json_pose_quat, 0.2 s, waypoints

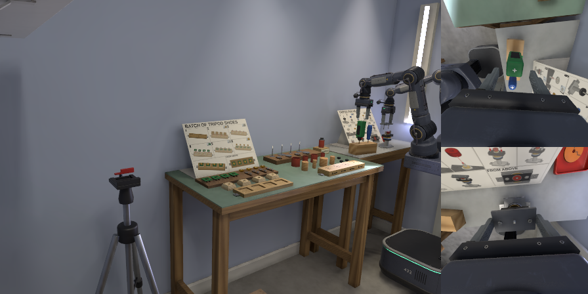R 458 -90 182, 0 0 -100, 3 -100 0, 91. L 417 285 253, 0 0 -100, 99 -16 0, 67. Base. Camera -902 2296 548, 81 -54 -23, -55 -84 2
{"right": {"position": [0.458, -0.090, 0.182], "rotation": [0.001, 1.000, 0.013, 0.000], "gripper": 0.091}, "left": {"position": [0.417, 0.285, 0.253], "rotation": [0.001, -0.762, -0.647, 0.001], "gripper": 0.067}, "base": [0.000, 0.000, 0.000]}

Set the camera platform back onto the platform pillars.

{"right": {"position": [0.456, -0.091, 0.181], "gripper": 0.080}, "left": {"position": [0.418, 0.285, 0.251]}}
